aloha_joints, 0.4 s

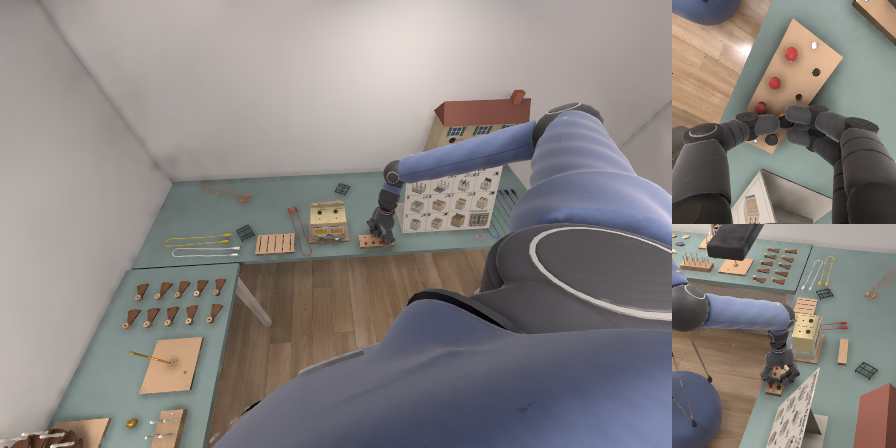R joints 68 67 -107 102 -55 -16 118, 572 -524 22, 0 -1 -100, 100 5 0, 6, tips 0 -17 159, 15 10 160, -15 14 160. Torso joints 927. Base. Camera 121 -46 934, 53 -29 -79, -49 -87 0
[1.193, 1.175, -1.872, 1.773, -0.956, -0.275, 2.059, 0.04, 0.000, -0.017, 0.159, 0.015, 0.010, 0.160, -0.015, 0.014, 0.160, 0.927, 0.000, 0.000, 0.000]

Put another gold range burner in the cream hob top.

[1.196, 1.177, -1.869, 1.777, -0.962, -0.275, 2.062, 0.02, 0.000, -0.015, 0.158, 0.015, 0.010, 0.159, -0.015, 0.011, 0.159, 0.927, 0.000, 0.000, 0.000]
